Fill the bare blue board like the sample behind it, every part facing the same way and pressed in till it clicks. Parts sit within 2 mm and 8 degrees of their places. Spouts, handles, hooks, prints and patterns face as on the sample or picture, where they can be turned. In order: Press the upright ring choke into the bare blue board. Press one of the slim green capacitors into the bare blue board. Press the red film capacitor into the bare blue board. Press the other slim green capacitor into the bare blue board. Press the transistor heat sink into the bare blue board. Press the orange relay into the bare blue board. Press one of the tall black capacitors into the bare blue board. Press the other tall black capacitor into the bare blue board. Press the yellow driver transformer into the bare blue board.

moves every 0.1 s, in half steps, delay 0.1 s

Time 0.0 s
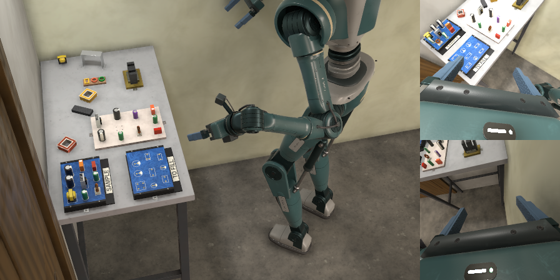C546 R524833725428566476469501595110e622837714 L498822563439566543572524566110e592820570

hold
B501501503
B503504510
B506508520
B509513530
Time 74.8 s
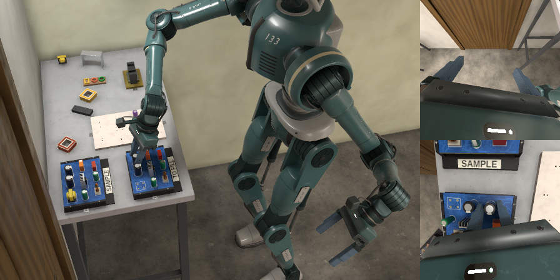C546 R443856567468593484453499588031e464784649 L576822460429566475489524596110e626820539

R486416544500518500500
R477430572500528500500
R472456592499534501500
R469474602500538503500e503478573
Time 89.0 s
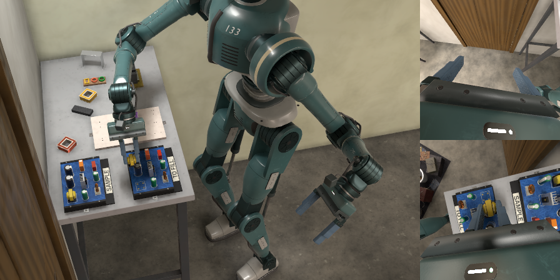C546 R444845549512587452403500477026e437804653 L567822475434566465475524594110e604820561

R523562467
R508548488
R501528499
hold
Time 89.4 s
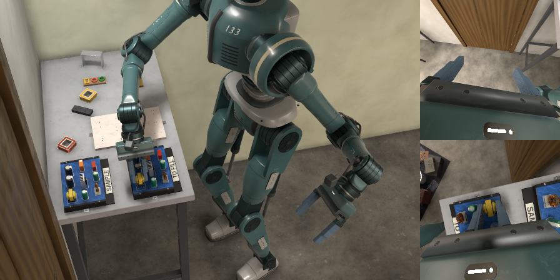C546 R449857543512587451403500477026e442809645 L567822476434566465475524594110e604820561

hold
hold
R497506503
R497510503
R499512501
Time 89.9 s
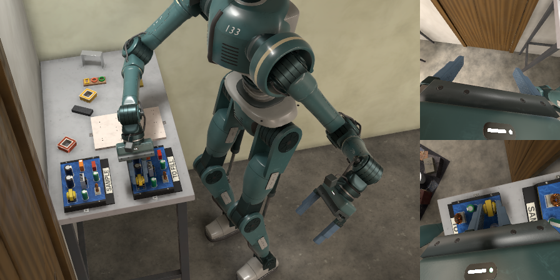C546 R449858543511587451403500477026e443810645 L567822476434566465475524594110e604820561

R500512500499500501500
R501512501
R500516503
R500518503501500499500
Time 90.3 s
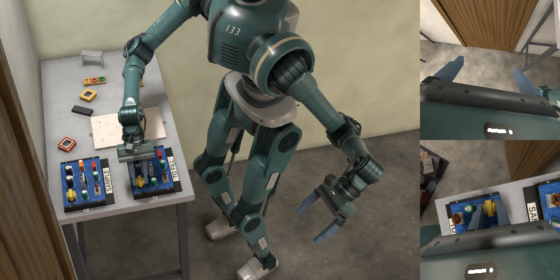C546 R449860543511586450403499477026e443810646 L567822476434566465475524594110e604820561

hold
hold
R500508503
R499500501500500500500
R499494501
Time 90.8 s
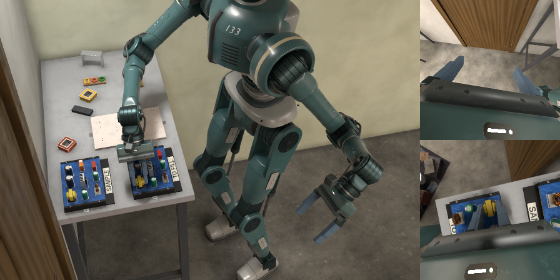C546 R449860543511586450403500477026e443810646 L567822476434566465475524594110e604820561

R500490500
R501490499
hold
hold
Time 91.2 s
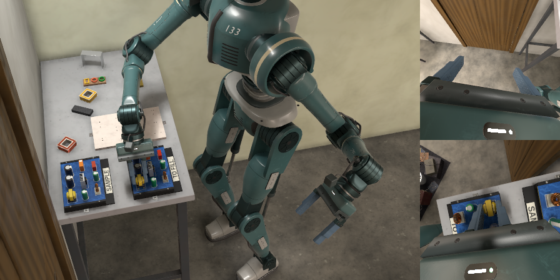C546 R449858543511586450403500477026e443810646 L567822476434566465475524594110e604820561

hold
R500502500
R500506500503500500500
R501510501
R500510500
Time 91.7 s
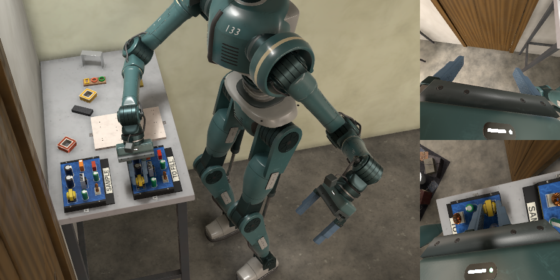C546 R449859543512586451403500477026e443810646 L567822476434566465475524594110e604820561

R500514500
R499514501
R500510503
hold
